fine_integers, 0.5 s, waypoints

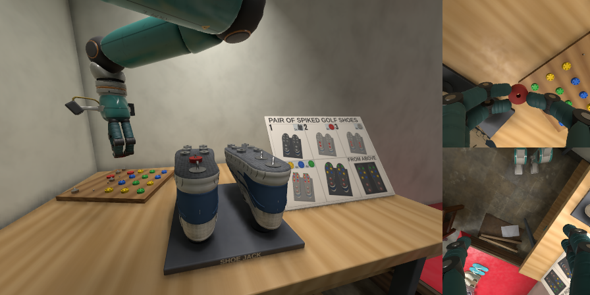R 413 -151 347, 0 0 -100, 1 100 0, 126, tips 0 -75 146, 12 74 147, -12 74 147. L 244 514 163, 0 1 -100, -4 100 1, 18, tips 0 21 130, 12 -14 131, -12 -13 131. Base. Head 46 11. Camera 171 67 257, 68 70 -19, 72 -70 0
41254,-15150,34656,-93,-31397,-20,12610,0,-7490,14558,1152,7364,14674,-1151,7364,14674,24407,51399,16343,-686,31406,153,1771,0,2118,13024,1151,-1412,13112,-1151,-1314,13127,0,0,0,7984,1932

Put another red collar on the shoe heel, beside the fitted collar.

41237,-15147,34661,-90,-31406,-35,12610,0,-7487,14559,1152,7360,14675,-1151,7360,14675,28723,36657,22281,-231,31426,35,324,0,1617,12805,1152,-972,12903,-1151,-985,12963,14,1,3,7975,1934
